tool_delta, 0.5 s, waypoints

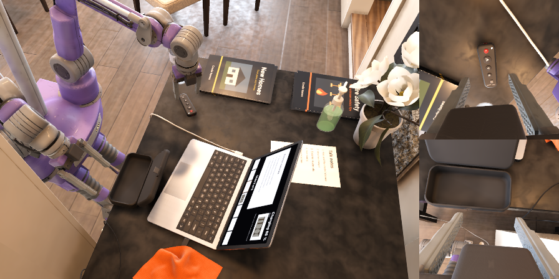R -308 801 440, 49 87 -11, -23 0 -97, 80. L -74 794 756, -6 98 17, -93 1 -38, 60. Camera 875, 0 81 58, 100 0 0

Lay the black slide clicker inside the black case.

R500500501 L501501566499500497500
